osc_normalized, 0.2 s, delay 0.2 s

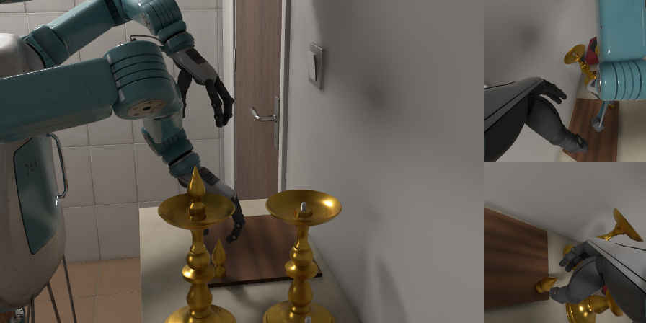R 452 42 110, 0 0 -100, 89 -46 1, 44, tips 15 18 124, 24 76 125, 6 76 125. L 421 161 314, 0 0 -100, -82 58 0, 86, tips 15 4 124, 21 -97 126, 4 -97 125. Base. Camera 453 -990 648, 4 93 -35, 100 -5 0

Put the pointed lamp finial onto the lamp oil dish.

[0.001, 0.006, -0.137, 0.015, 0.014, 0.013, 0.08, 0.000, 0.000, 0.000, 0.000, 0.000, 0.000, 0.000, 0.000, 0.000, 0.000, 0.000, 0.000, 0.000, 0.000, 0.000, -0.79, 0.000, 0.000, 0.000, 0.000, 0.000, 0.000, 0.000, 0.000, 0.000, 0.000, 0.000, 0.000]
